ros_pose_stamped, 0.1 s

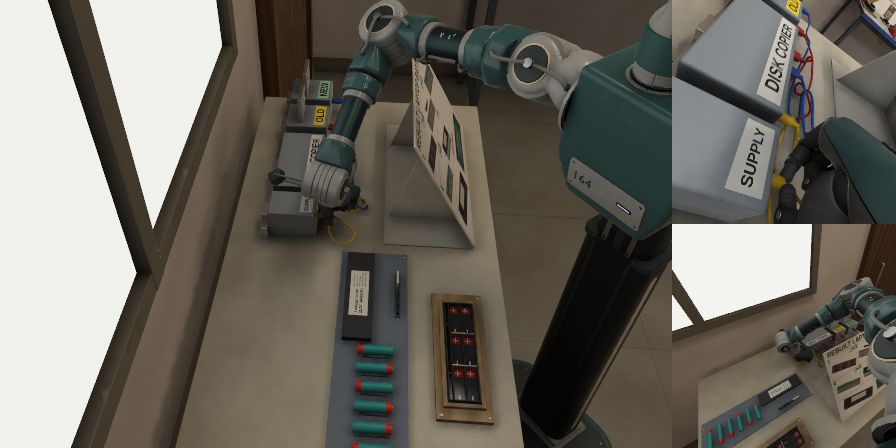R 282 -440 30, 1 -2 -100, -76 -65 0, 0, tips 14 40 106, 19 54 109, 6 45 63, -11 42 56, -22 42 51. Base. Camera 826 384 1012, -39 -58 -71, -83 56 1
pose: {position: {x: 0.2817, y: -0.4396, z: 0.0305}, orientation: {x: 0.908, y: -0.419, z: 0.010, w: 0.005}}
gripper: {position: 0.0000}
thumb: {thumb_x: 0.0137, thumb_y: 0.0396, thumb_z: 0.1058}
index: {index_x: 0.0186, index_y: 0.0545, index_z: 0.1088}
middle: {middle_x: 0.0065, middle_y: 0.0448, middle_z: 0.0631}
ring: {ring_x: -0.0105, ring_y: 0.0425, ring_z: 0.0560}
little: {little_x: -0.0219, little_y: 0.0415, little_z: 0.0510}
base: {forward: 0.0000, left: 0.0000, turn_left: 0.000}

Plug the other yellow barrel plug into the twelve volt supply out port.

pose: {position: {x: 0.2846, y: -0.4415, z: 0.0311}, orientation: {x: 0.910, y: -0.415, z: 0.015, w: 0.000}}
thumb: {thumb_x: 0.0190, thumb_y: 0.0498, thumb_z: 0.1000}
index: {index_x: 0.0209, index_y: 0.0415, index_z: 0.1004}
middle: {middle_x: 0.0065, middle_y: 0.0449, middle_z: 0.0631}
ring: {ring_x: -0.0108, ring_y: 0.0427, ring_z: 0.0556}
little: {little_x: -0.0211, little_y: 0.0406, little_z: 0.0518}
base: {forward: 0.0002, left: -0.0002, turn_left: 0.001}
